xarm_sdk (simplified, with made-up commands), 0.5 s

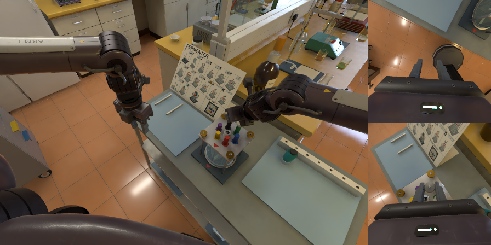R 595 -26 257, 49 30 -82, 52 -85 0, 26. L 430 279 271, 0 0 -100, -19 -98 0, 37. Base. Camera 129 24 749, 60 18 -78, 29 -96 0
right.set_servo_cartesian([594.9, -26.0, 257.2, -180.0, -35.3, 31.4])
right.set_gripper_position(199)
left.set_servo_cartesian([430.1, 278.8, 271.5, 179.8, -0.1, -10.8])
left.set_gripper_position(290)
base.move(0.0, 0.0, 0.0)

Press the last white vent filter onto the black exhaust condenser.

right.set_servo_cartesian([594.8, -25.9, 247.4, -180.0, -35.3, 31.4])
right.set_gripper_position(1)
left.set_servo_cartesian([430.3, 278.9, 271.4, 179.8, -0.1, -10.8])
base.move(0.0, -0.1, 0.0)
